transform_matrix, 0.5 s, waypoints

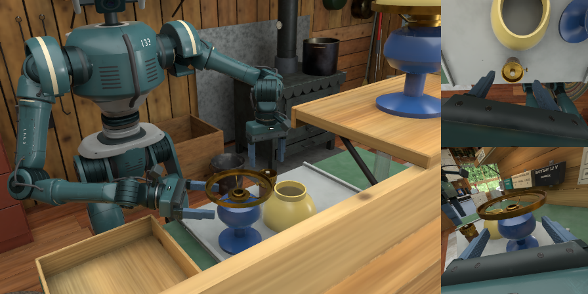R 519 14 133, 63 78 -9, 78 -63 0, 110. L 445 255 137, 2 -1 -100, -27 -96 1, 80. Base. Camera 1185 -395 642, -76 50 -42, 57 82 -4
right matrix: 0.050 0.778 0.626 0.519 0.070 -0.628 0.775 0.014 0.996 0.005 -0.086 0.133; gripper: 0.110
left matrix: 0.963 -0.269 0.019 0.445 -0.269 -0.963 -0.011 0.255 0.022 0.005 -1.000 0.137; gripper: 0.080
base: 0.000 0.000 0.000

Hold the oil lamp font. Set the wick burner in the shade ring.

right matrix: 0.052 0.779 0.625 0.520 0.072 -0.627 0.776 0.015 0.996 0.005 -0.088 0.134
left matrix: 0.965 -0.264 0.006 0.444 -0.264 -0.965 -0.009 0.260 0.008 0.007 -1.000 0.124
